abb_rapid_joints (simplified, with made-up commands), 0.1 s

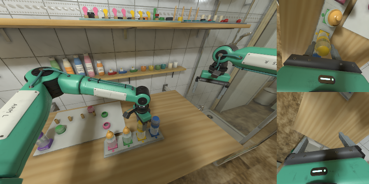R joints 132 54 -122 96 -67 90 -117, 580 -364 1168, 0 0 -100, 47 88 0, 110. L joints 104 18 -104 108 99 -77 28, 485 -7 1006, 0 0 -100, 86 51 0, 53. Torso joints 649. Base. Camera 144 1 1459, 83 2 -55, 3 -100 0
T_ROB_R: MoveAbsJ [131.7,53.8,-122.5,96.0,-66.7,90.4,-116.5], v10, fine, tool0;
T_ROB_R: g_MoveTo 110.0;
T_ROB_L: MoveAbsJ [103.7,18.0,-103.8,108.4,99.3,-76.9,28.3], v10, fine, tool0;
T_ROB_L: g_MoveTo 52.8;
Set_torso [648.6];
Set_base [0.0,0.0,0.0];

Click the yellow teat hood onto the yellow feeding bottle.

T_ROB_R: MoveAbsJ [131.5,53.6,-122.5,95.6,-66.6,90.4,-116.7], v20, fine, tool0;
T_ROB_L: MoveAbsJ [102.4,17.6,-104.7,108.0,98.0,-76.1,28.3], v60, fine, tool0;
T_ROB_L: g_MoveTo 41.7;
Set_base [0.2,0.0,0.0];
